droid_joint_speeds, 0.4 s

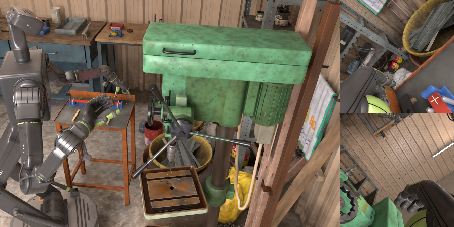R joints -5 42 61 117 -52 76 39, 353 -405 1237, 94 19 27, -16 98 -12, 60, tips 15 9 124, 21 84 125, 4 84 125, -12 85 122, -27 87 109. L joints 17 40 -3 73 51 -55 -37, 523 461 779, 7 18 -98, -93 37 0, 66, tips 15 9 124, 15 -100 125, 7 -44 74, -10 -40 66, -21 -39 59. Torso joints 447. Base. Camera 230 -1418 1864, 27 80 -54, 95 -29 4

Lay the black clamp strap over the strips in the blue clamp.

[0.00, 0.00, 0.00, 0.00, 0.00, 0.00, 0.00, 0.38, 0.000, 0.000, 0.000, 0.000, 0.000, 0.000, 0.000, 0.000, 0.000, 0.000, 0.000, 0.000, 0.000, 0.000, 0.000, 0.05, -0.05, -0.03, -0.24, 0.06, 0.13, -0.18, 0.31, 0.000, 0.000, 0.000, 0.000, 0.000, 0.000, 0.000, 0.000, 0.000, 0.000, 0.000, 0.000, 0.000, 0.000, 0.000, 0.000, 0.000, 0.000, 0.000]
